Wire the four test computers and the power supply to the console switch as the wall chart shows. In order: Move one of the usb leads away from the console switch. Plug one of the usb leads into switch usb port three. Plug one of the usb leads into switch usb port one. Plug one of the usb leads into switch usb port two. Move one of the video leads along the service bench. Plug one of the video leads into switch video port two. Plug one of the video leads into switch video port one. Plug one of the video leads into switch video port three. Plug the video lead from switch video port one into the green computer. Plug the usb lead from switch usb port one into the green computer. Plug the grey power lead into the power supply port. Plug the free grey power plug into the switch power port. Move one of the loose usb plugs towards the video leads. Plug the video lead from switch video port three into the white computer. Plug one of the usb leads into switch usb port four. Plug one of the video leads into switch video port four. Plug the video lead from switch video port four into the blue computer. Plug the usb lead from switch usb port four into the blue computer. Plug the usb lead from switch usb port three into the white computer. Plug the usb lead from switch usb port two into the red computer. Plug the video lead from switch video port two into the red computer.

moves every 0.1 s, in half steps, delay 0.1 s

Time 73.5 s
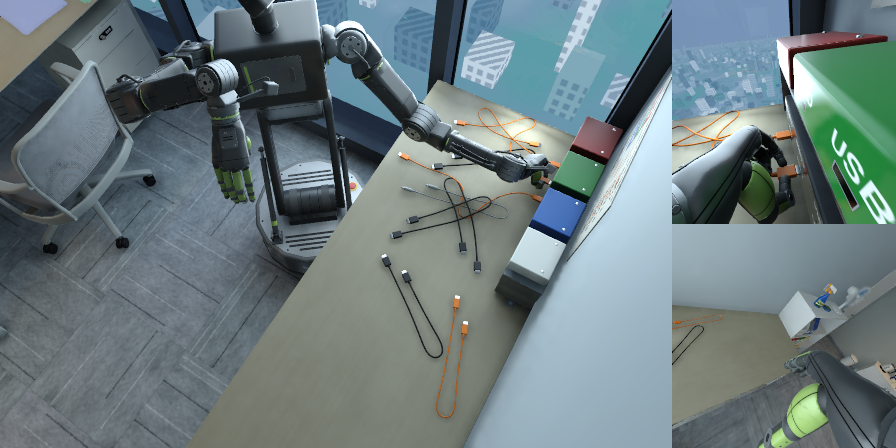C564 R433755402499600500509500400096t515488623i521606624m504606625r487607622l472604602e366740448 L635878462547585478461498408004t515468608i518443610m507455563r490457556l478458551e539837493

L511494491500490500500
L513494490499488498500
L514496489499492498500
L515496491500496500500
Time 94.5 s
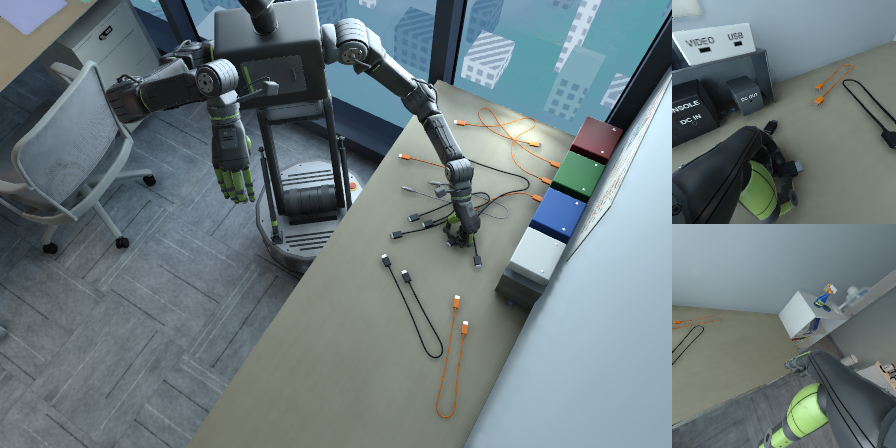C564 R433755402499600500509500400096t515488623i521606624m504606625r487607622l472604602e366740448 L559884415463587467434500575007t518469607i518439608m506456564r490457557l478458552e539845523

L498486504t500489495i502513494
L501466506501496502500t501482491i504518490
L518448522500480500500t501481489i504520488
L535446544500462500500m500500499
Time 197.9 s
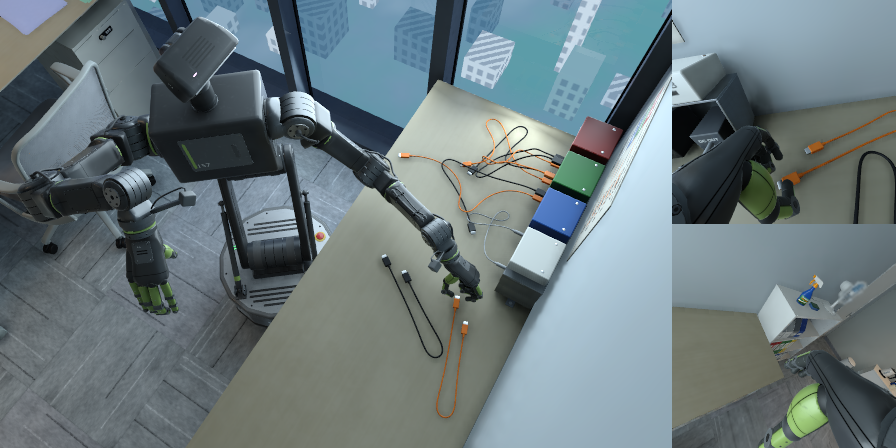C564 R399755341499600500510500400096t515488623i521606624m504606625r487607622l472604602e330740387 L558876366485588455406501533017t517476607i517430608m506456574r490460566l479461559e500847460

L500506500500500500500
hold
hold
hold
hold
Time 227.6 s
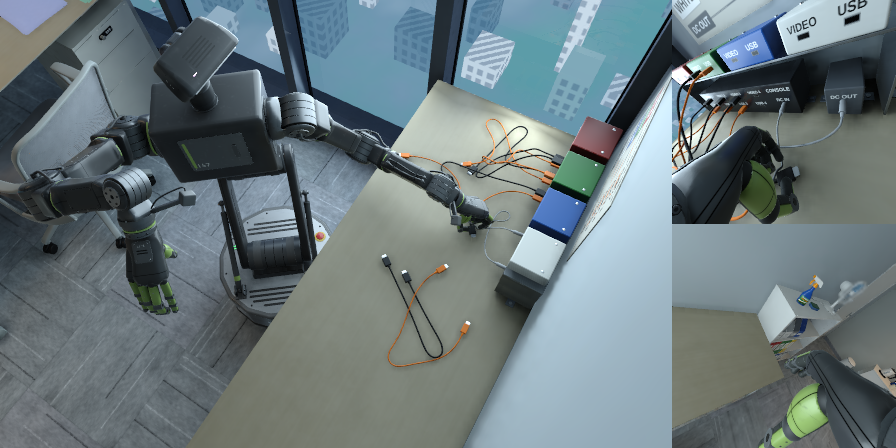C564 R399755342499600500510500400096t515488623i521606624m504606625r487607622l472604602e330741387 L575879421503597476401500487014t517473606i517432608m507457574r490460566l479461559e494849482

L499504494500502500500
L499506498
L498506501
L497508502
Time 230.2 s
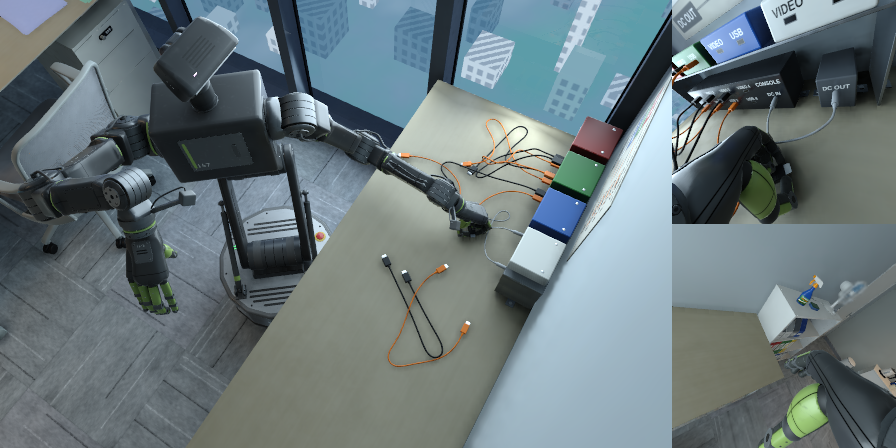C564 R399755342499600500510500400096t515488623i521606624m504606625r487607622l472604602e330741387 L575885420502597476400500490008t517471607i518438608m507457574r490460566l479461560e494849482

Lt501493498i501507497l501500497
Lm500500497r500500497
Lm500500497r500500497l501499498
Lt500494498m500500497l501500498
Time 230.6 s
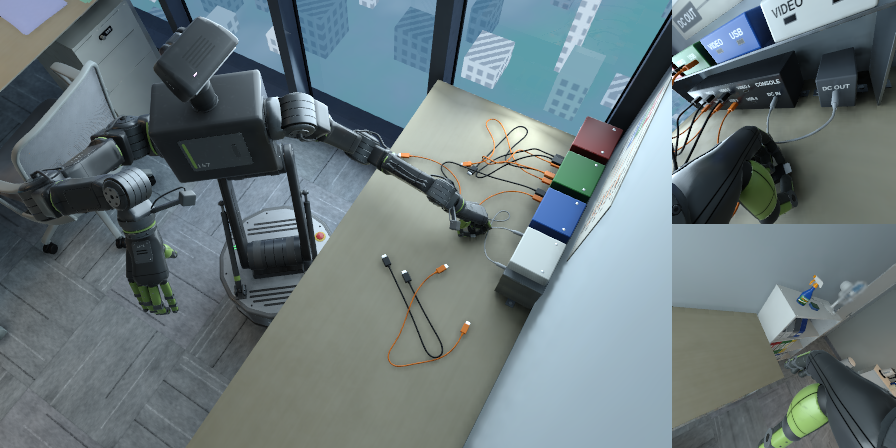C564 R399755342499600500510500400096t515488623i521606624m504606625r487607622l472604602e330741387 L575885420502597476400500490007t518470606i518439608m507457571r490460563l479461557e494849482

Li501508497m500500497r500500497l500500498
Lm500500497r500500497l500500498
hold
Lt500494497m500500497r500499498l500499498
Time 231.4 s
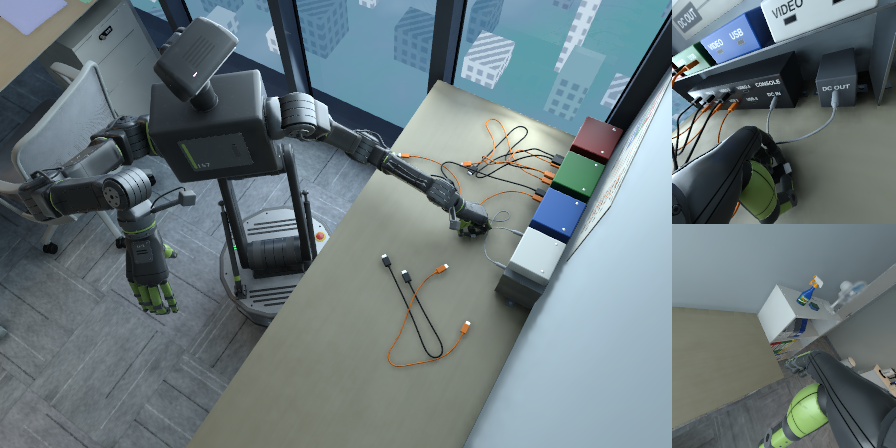C564 R399755342499600500510500400096t515488623i521606624m504606625r487607622l472604602e330741387 L575885420502597476400500490006t518469606i518439608m507457564r490459558l479459552e494849482

L496494500t501490495i502511494m500499500r499499499l500499499
L490484499499502498500t502484492i504517490r499499500l500500501
L475478496499506498500t502482490i504519488l500500501
L447480492500514500500m500500499r500499499
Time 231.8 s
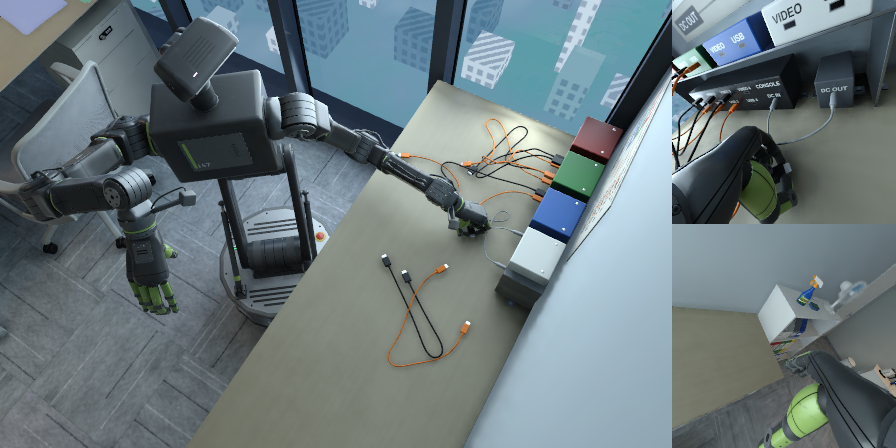C564 R399755342499600500510500400096t515488623i521606624m504606625r487607622l472604602e330741387 L574883419502597475400500491007t518469606i518439608m507455564r490458557l478458551e494849482

L427478483500518500500l500500499
L424462470500518500500t502481490
L433464465500516500500
L448500470501512502500
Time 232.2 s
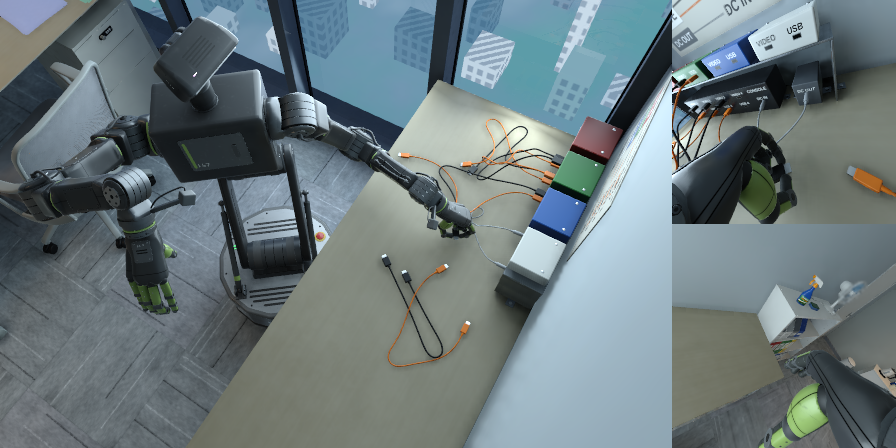C564 R399755342499600500510500400096t515488623i521606624m504606625r487607622l472604602e330741387 L560877414500597475400501504007t518469606i519438609m507455563r490457556l478458551e489851486

L466532481501508502500e486506504
L483536491
L496524500500502500500
L498510504
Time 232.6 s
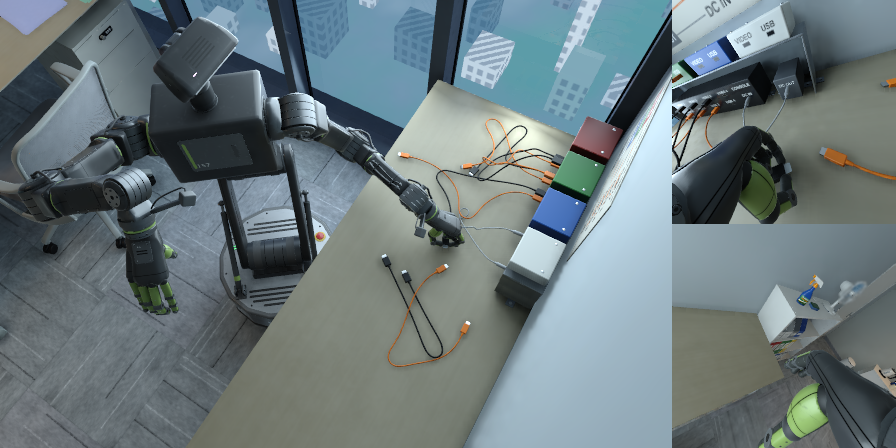C564 R399755341499600500510500400096t515488623i521606624m504606625r487607622l472604602e331741387 L554883411498597476400500509007t518469607i519438609m507455563r490457556l478458551e486852487

hold
hold
hold
hold
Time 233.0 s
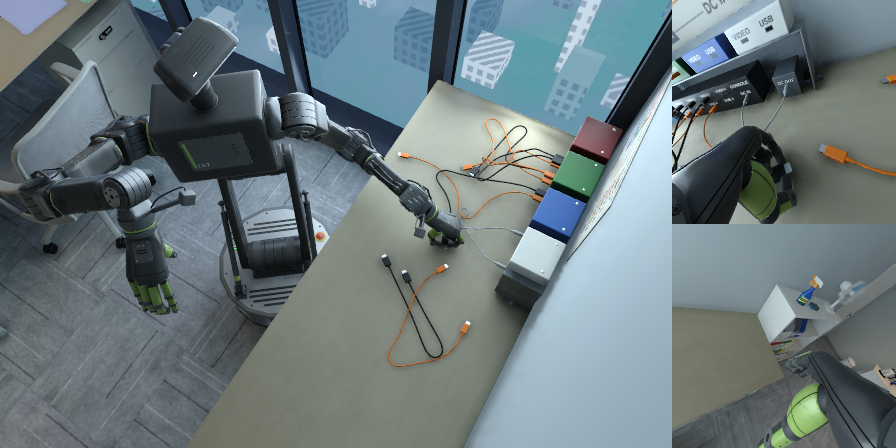C564 R399755342499600500510500400096t515488623i521606624m504606625r487607622l472604602e330741387 L553884411498597476400500509007t518469607i519438609m507455563r490457556l478458551e485852487

hold
L500496500
hold
L500498500
hold
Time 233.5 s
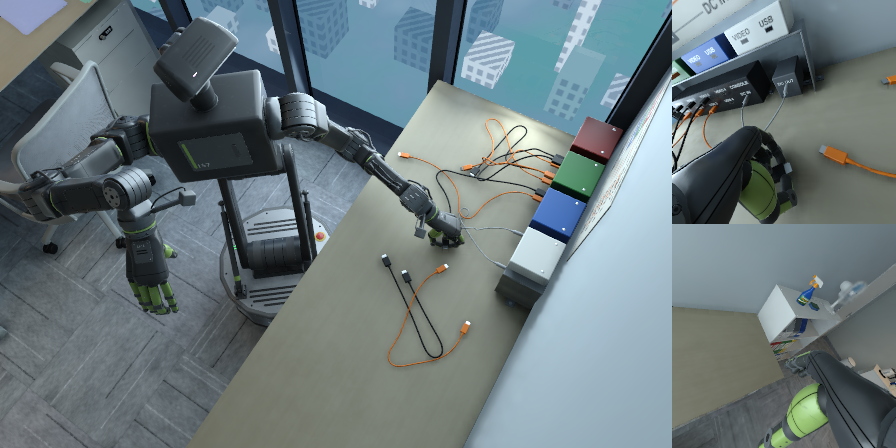C564 R399755342499600500510500400096t515488623i521606624m504606625r487607622l472604602e330741387 L554884411498597476400500509007t518469607i519438609m507455563r490457556l478458551e486852487

hold
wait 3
Lt501490496i502511495
Lt499500500i500501500
Lt500502500i500498500
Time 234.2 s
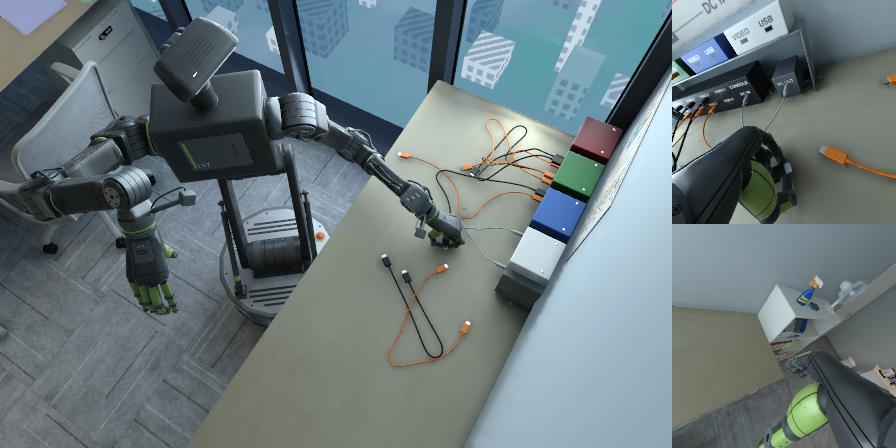C564 R399755342499600500510500400096t515488623i521606624m504606625r487607622l472604602e331741387 L554884411498597476400500509007t518469607i519438609m507455563r490457556l478458551e486852486

Lt500505501i499495500
Lt500510501i499490499m500501503r500501502l500501501
Lt499509501i498491499m500501506r500503503l501503503
Lt499504499i498495499m500500507r500502506l500501504
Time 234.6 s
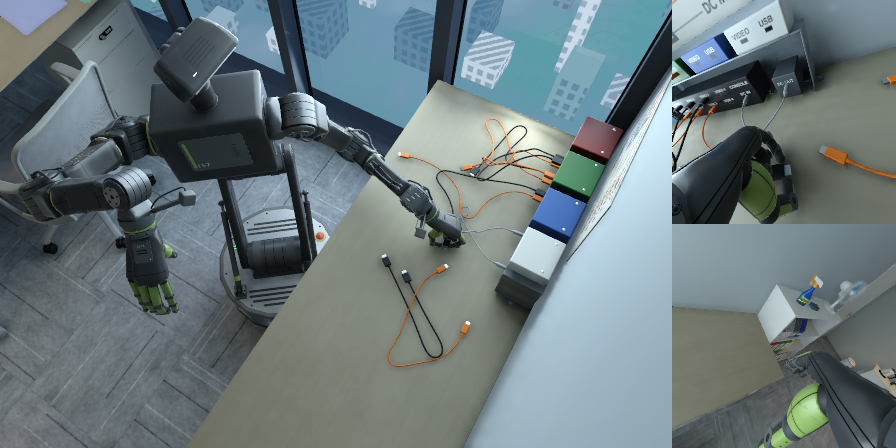C564 R399755342499600500510500400096t515488623i521606624m504606625r487607622l472604602e331741387 L554884411498597476400500509014t517474607i518433609m507456563r490458556l478459551e486852486

Li499499499m500500506r500501504l501501503
Lm500500506r500500503l500499504
Li500501500r500500502l501501505
Lt500499500r500500502
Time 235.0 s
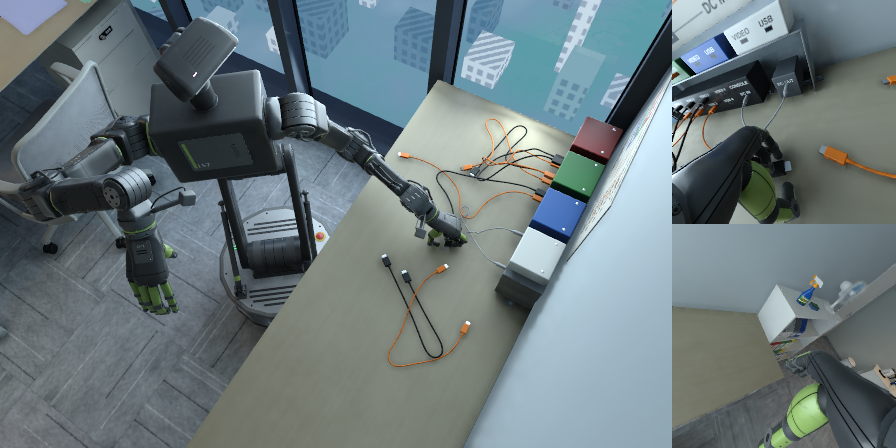C564 R399755342499600500510500400096t515488623i521606624m504606625r487607622l472604602e331741387 L554884411498597476400500509020t516478607i517428608m507456571r490460561l478460555e486852486

Lr500500502
L499488503r500500502
L498474501r500500502
L498464501r500500502
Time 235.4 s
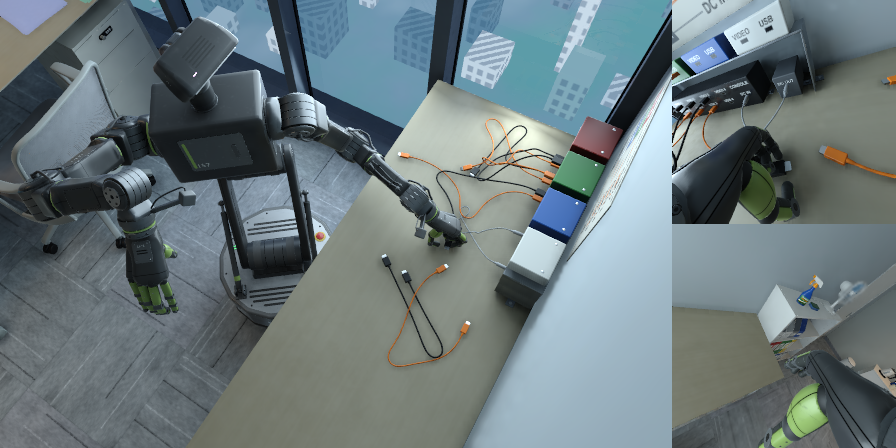C564 R399755342499600500510500400096t515488623i521606624m504606625r487607622l472604602e331741387 L554883411498597476400500509019t516477607i517429608m507457574r490460564l479461559e486852487

L498464501
L498472501
hold
hold
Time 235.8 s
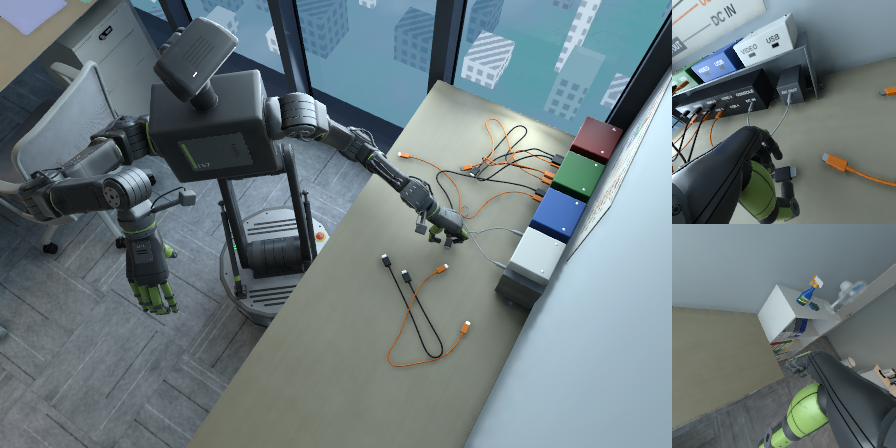C564 R399755342499600500510500400096t515488623i521606624m504606625r487607622l472604602e331741387 L554877411498597476400500509019t516477607i517429608m507457574r490460566l479461559e488851486

hold
L500494504496504500500
L502488508491508501500
L506484515483512503500
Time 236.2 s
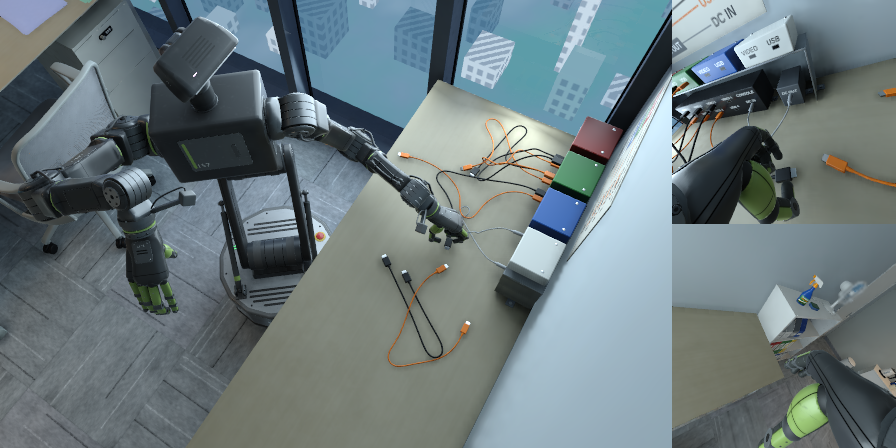C564 R399755342499600500510500400096t515488623i521606624m504606625r487607622l472604602e331741387 L554876411498597475401500510019t516477607i517429608m507457574r490460566l479461559e488851487

L508480518479518503500
L509478520476520503500
L508480518475520505500
L507502517478518506500
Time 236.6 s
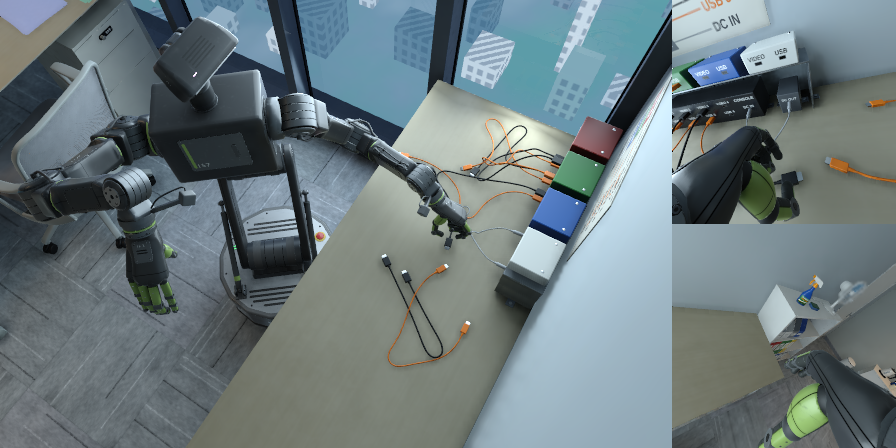C564 R399755342499600500510500400096t515488623i521606624m504606625r487607622l472604602e330741387 L556873413492592463402500522019t516477607i517429608m507457574r490460566l479461559e487849494

L508524514481514504500
L503534510489508502500
L499530505
L497518502
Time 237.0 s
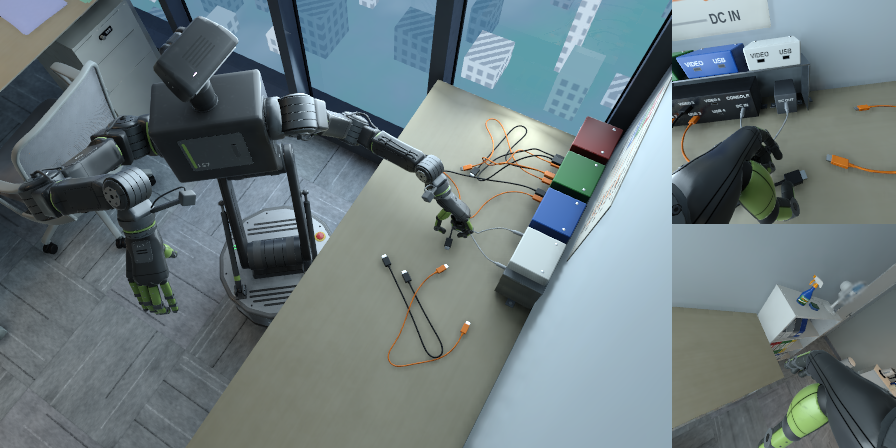C564 R399755342499600500510500400096t515488623i521606624m504606625r487607622l472604602e330741387 L557876415484587453405501533019t516477607i517429608m507457574r490460566l479461559e486847498

L498506501
L498500501500500500500
hold
hold
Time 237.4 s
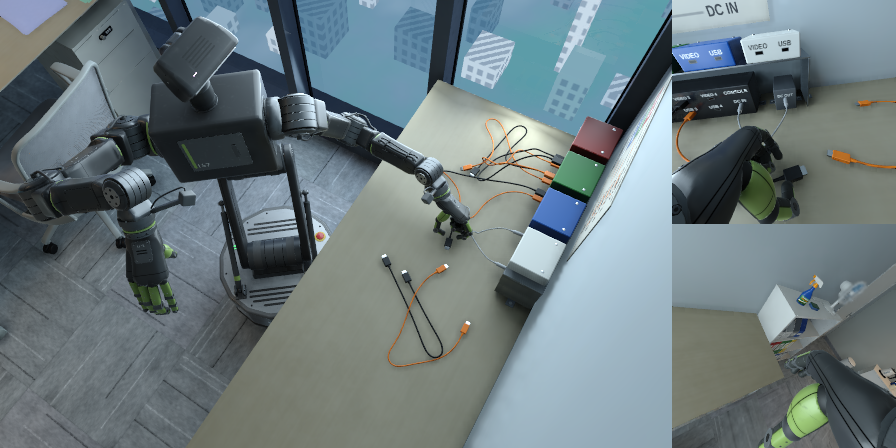C564 R399755342499600500510500400096t515488623i521606624m504606625r487607622l472604602e330741387 L557879416484587452406500533019t516477607i517429608m507457574r490460566l479461559e485848498

hold
L496502493500502500500
L493510488500504500500
L494512490
L495512496
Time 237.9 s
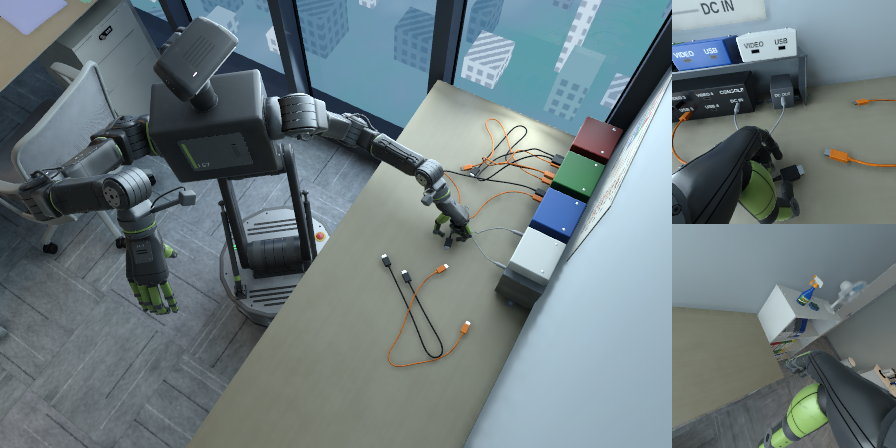C564 R399755342499600500510500400096t515488623i521606624m504606625r487607622l472604602e330741387 L557880414483587453406500534019t516477607i517429608m507457574r490460566l479461559e485848497

L496516500
L498518504
L499514503
L498508501
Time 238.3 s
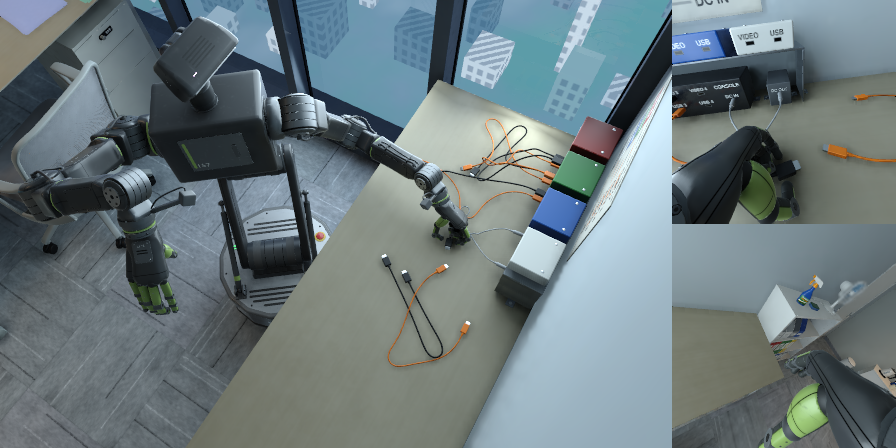C564 R399755342499600500510500400096t515488623i521606624m504606625r487607622l472604602e330741387 L556884413483587453406500534019t516477607i517429608m507457574r490460566l479461559e485849496

hold
L497502502
L497502502501500502500
hold
Lt500501500
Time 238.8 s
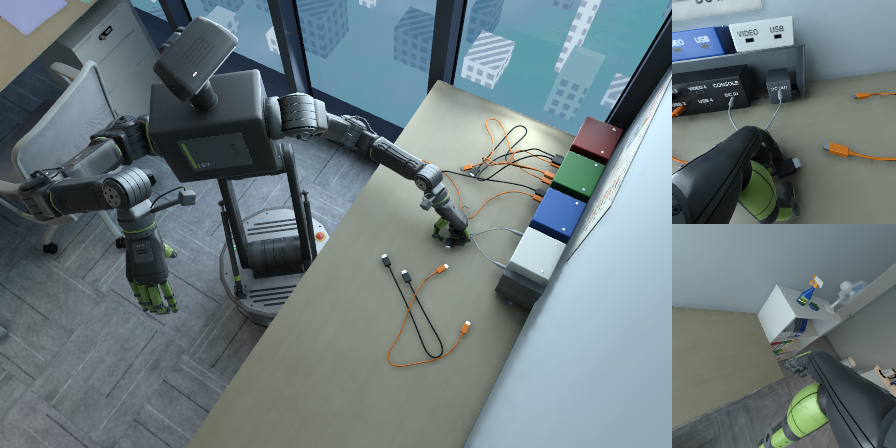C564 R399755342499600500510500400096t515488623i521606624m504606625r487607622l472604602e331741387 L556885413483587453406500535019t517477606i517429608m507457574r490460566l479461559e485849496

Lt501495500i501505500
L497498502500496500500
L498492504500492500500
L499492503500492500500i500505500
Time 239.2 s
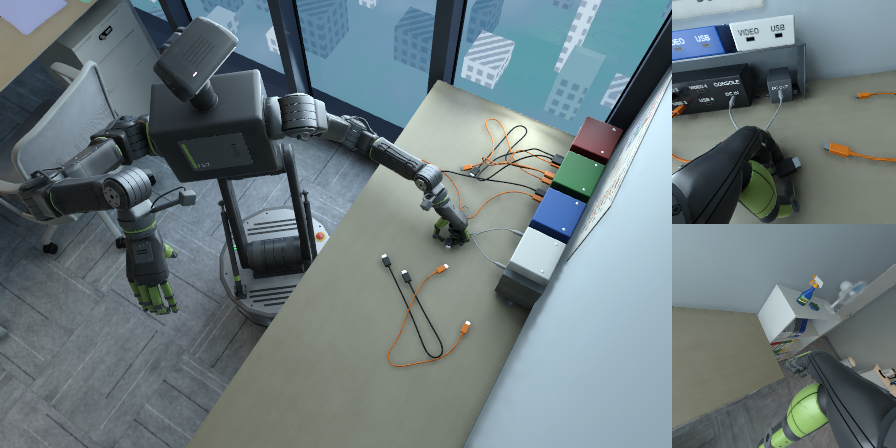C564 R399755342499600500510500400096t515488623i521606624m504606625r487607622l472604602e331741387 L556885414484587453405500533013t517473606i518434608m507457574r490460566l479461559e484849496

Lt500499500i500505500
Lt500499500i500505500
L498496501t500497500i501505500
Lt500496500i500501500
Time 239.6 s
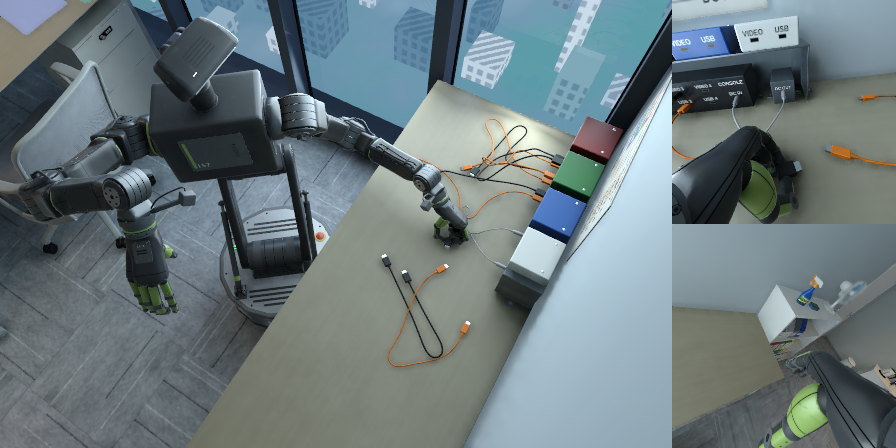C564 R399755342499600500510500400096t515488623i521606624m504606625r487607622l472604602e331741387 L557884414485587452405500530009t517472607i518438608m507457574r490460566l479461559e483850495

Lt500498499i500502499
Lt501495498i501505498m500500498r500500498l500499498
Lt501494497i502508497m500500497r500500497l501500497
Lm500500497l501499497
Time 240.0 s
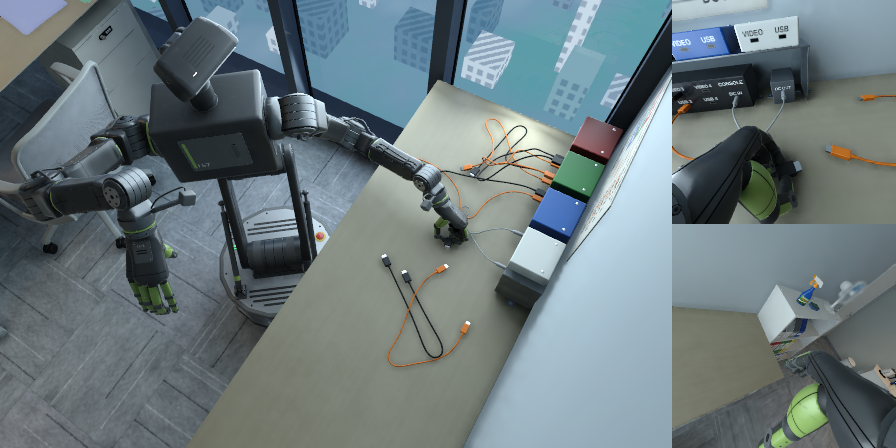C564 R399755342499600500510500400096t515488623i521606624m504606625r487607622l472604602e330741387 L557884414485587452405500530007t518470606i518439608m507456573r490460565l478461558e483850495

Lt500493497m500500497r500500497l501499497
Li501508496m500500497r500500497
Lm500500497l500500498
L496498500m500500497r500500497l500500498
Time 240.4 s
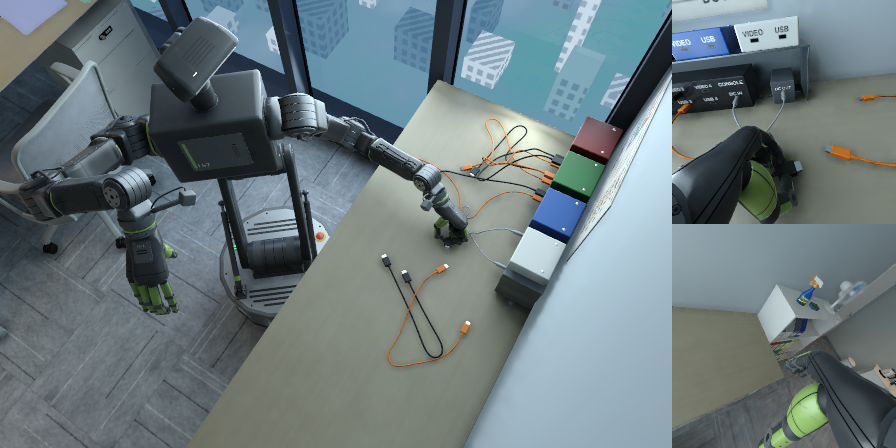C564 R399755342499600500510500400096t515488623i521606624m504606625r487607622l472604602e330741387 L557884414485587452405500530007t518469607i519439609m507456569r490460561l479460555e483850495

hold
Lm500500497r500499497l500499498
hold
Lm500500497r500499498l500499498
hold
L497490502t501489494i502513493m500499499r500499499
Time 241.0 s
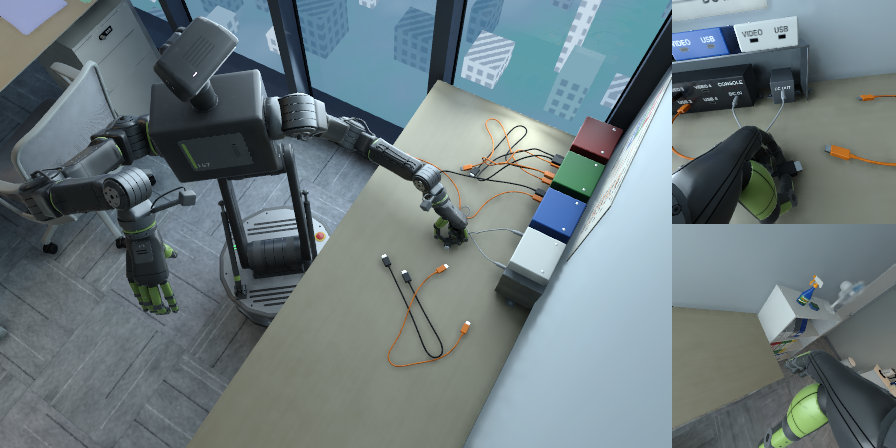C564 R399755342499600500510500400096t515488623i521606624m504606625r487607622l472604602e330741387 L556884413485587452405500530007t518469607i519439609m507456565r490459558l478459552e483850495

L498472501t501483491i503518489
L500448500499492498500t502481490i504519488r499499499
L502426503499480498500
L503420505500466500500i504520488m500499499
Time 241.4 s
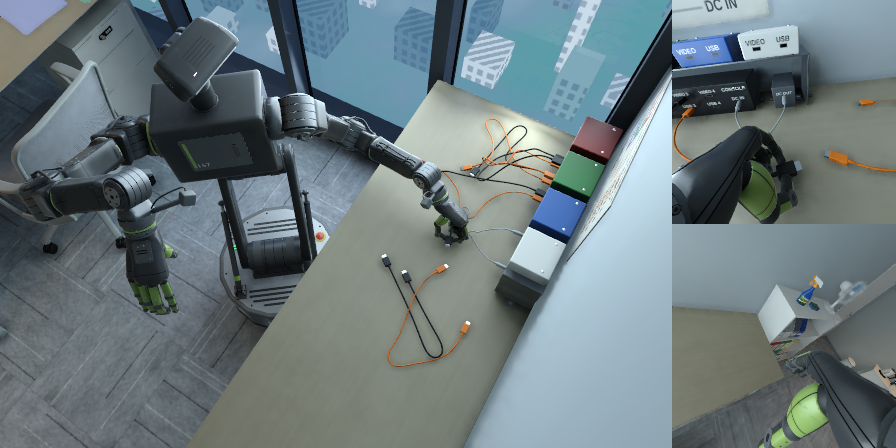C564 R399755342499600500510500400096t515488623i521606624m504606625r487607622l472604602e330741387 L557879413486587452404500528007t518469607i518439609m507455564r490458557l478459551e484849495

L508420505502456499500r500499499
L509428504502450499500
L512432505500446500500e513512448
L516436504500444500500
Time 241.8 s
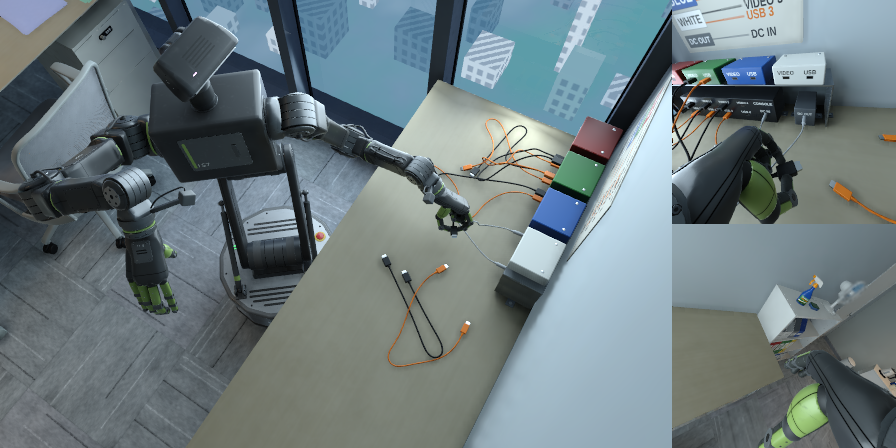C564 R399755342499600500510500400096t515488623i521606624m504606625r487607622l472604602e330741387 L559863415501587450400500498007t518469607i518439609m507455563r490457556l478459551e483853488

L522440501502444499500
L527444495502442499500
L534452491502438499500
L541460487502438499500
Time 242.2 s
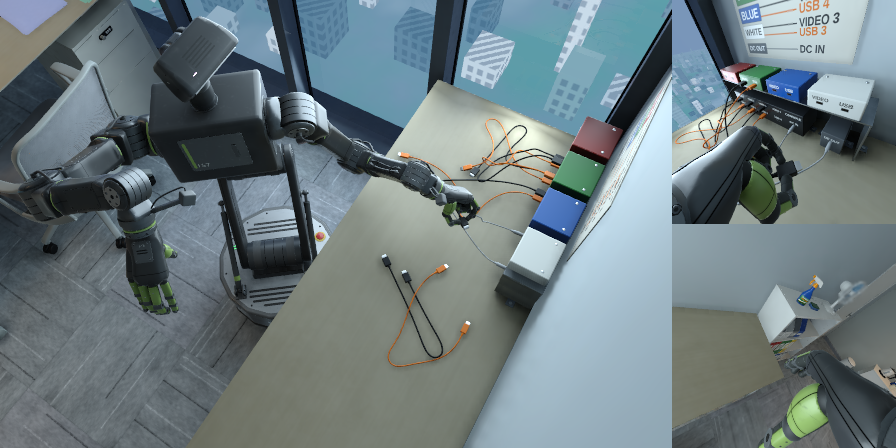C564 R399755342499600500510500400096t515488623i521606624m504606625r487607622l472604602e331741387 L565850415522586455410500457007t518469607i518439609m507455563r490457556l478459551e489853474

L548466483502440499500e553468413
L551478479502448499500e550462424
L550490478502462499500
L540498481502476499500
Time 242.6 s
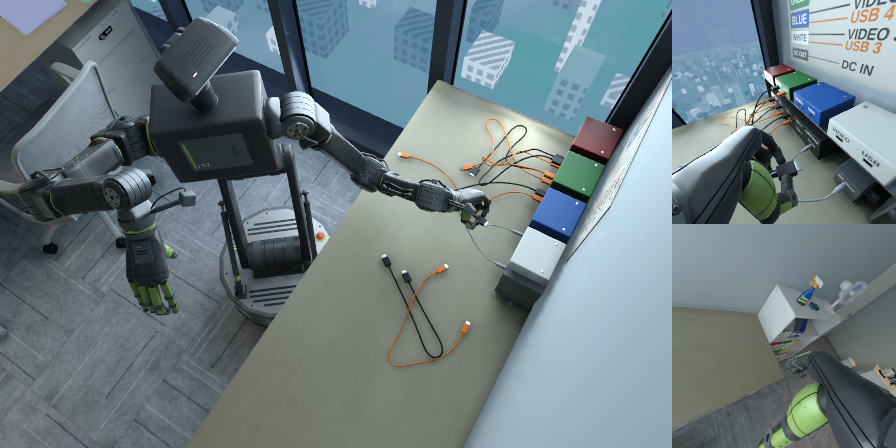C564 R399755341499600500510500400096t515488623i521606624m504606625r487607622l472604602e330741387 L576844412538587468436500423007t518469607i518439609m507455563r490457556l478459551e500847456

L525502488
L515502494499496498500
L505500497
hold
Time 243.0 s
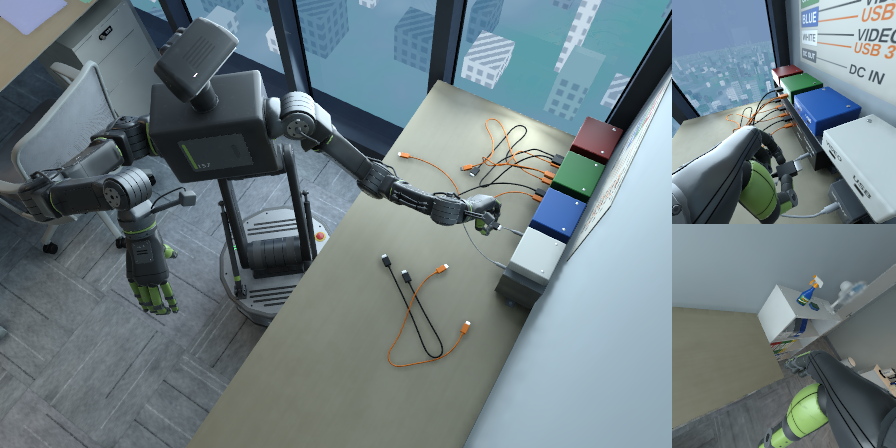C564 R399755342499600500510500400096t515488623i521606624m504606625r487607622l472604602e330741387 L583845409542587473446501416007t518469607i518439609m507455563r490457556l478459551e503844449

hold
hold
hold
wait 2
L513500495500498504500
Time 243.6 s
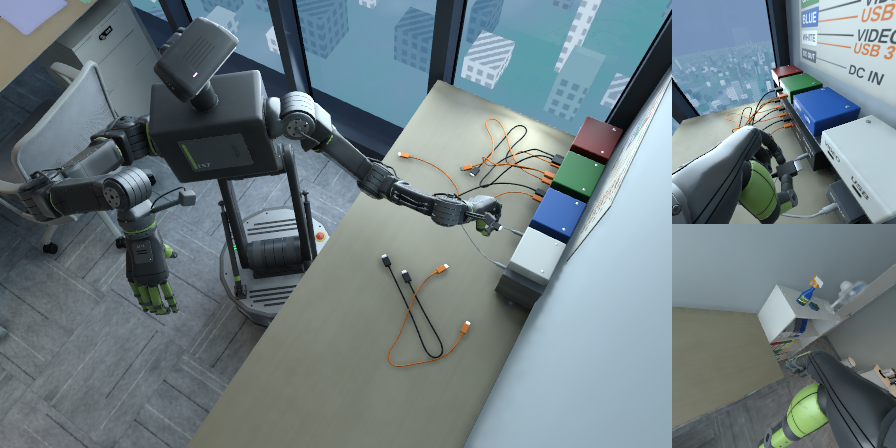C564 R399755342499600500510500400096t515488623i521606624m504606625r487607622l472604602e330741387 L583845408542587473446501416007t518469607i518439609m507455563r490457556l478459551e503843449

L529506485501496506500
L535506481501496506500
L533504481500496504500
L526500485499498503500
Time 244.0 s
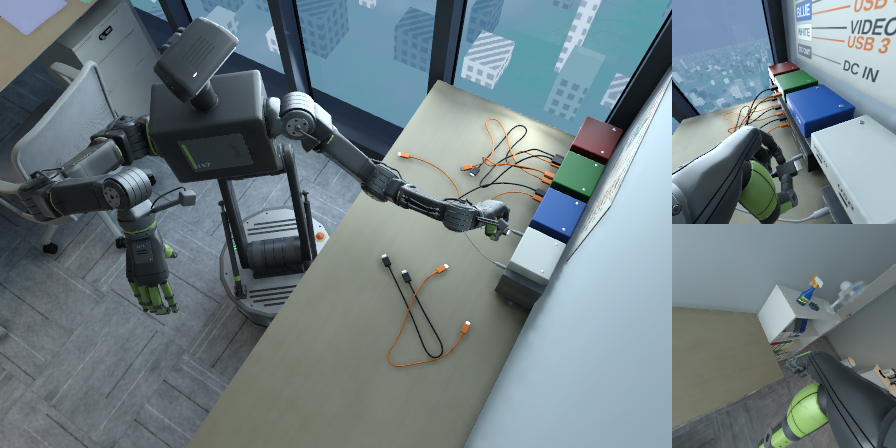C564 R399755342499600500510500400096t515488623i521606624m504606625r487607622l472604602e330741387 L589847405539589475448499415007t518469607i518439609m507455563r490457556l478459551e506840444

L519496489
L512496493
L507496496
L503496498
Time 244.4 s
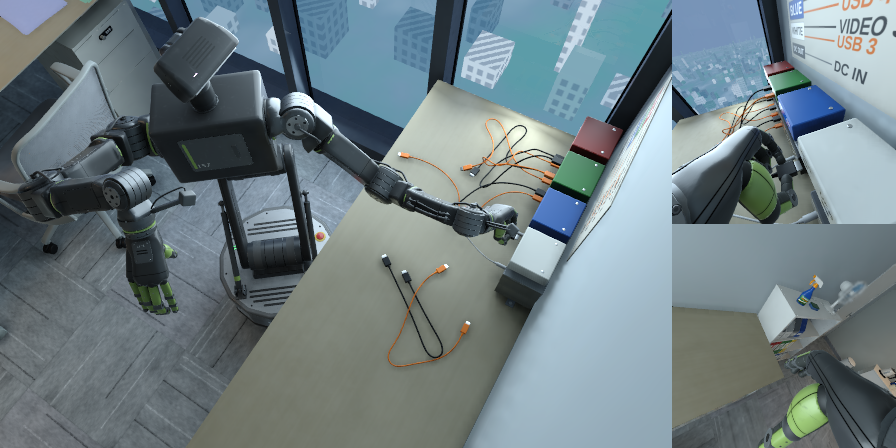C564 R399755342499600500510500400096t515488623i521606624m504606625r487607622l472604602e330741387 L594847402539589475448499414007t518469607i518439609m507455563r490457556l478459551e509836440

hold
hold
hold
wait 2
L500498500
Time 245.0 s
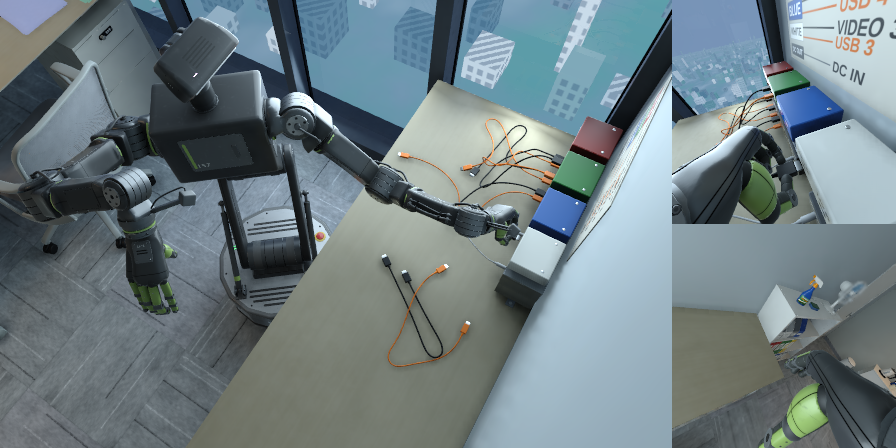C564 R399755342499600500510500400096t515488623i521606624m504606625r487607622l472604602e330741387 L594847402539589475448499414007t518469607i518439609m507455563r490457556l478459551e509835440

L502498499
L503496498
L503496498
L503496498499500498500
